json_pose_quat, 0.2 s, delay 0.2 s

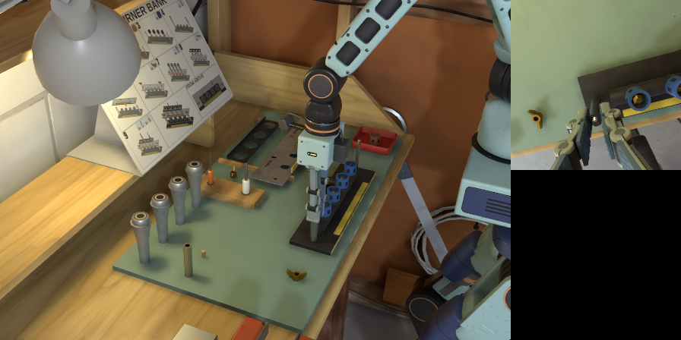R 355 206 103, -1 0 -100, 0 -100 0, 14. Base. Camera 55 1199 835, 34 -78 -53, -91 -41 2
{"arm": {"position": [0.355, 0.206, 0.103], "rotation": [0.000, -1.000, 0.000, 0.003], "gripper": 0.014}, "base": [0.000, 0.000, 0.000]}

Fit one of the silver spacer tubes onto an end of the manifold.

{"arm": {"position": [0.355, 0.206, 0.098], "rotation": [0.002, -1.000, 0.001, 0.001], "gripper": 0.000}}
